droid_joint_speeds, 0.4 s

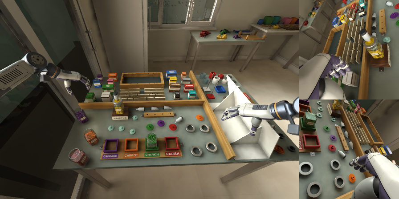R joints 52 101 -66 118 113 -44 -39, 400 -400 243, 0 0 -100, 71 71 0, 96, tips 15 -12 123, 21 106 124, 4 106 125, -13 107 122, -28 104 102. L joints 80 53 -81 61 114 -66 -57, 651 369 251, 1 0 -100, -54 84 0, 72, tips 15 -4 125, 21 -91 126, 4 -90 126, -13 -91 122, -27 -92 108. Torso joints 866. Base. Camera 131 -3 699, 70 -3 -72, -4 -100 0

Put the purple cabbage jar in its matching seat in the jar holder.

[0.00, 0.00, 0.00, 0.00, 0.00, 0.00, 0.00, 0.00, 0.000, 0.000, 0.000, 0.000, 0.000, 0.000, 0.000, 0.000, 0.000, 0.000, 0.000, 0.000, 0.000, 0.000, 0.000, -0.36, 0.15, -0.04, -0.06, 0.17, 0.33, -0.24, 0.25, 0.000, 0.000, 0.000, 0.000, 0.000, 0.000, 0.000, 0.000, 0.000, 0.000, 0.000, 0.000, 0.000, 0.000, 0.000, -0.001, 0.000, 0.000, 0.000]
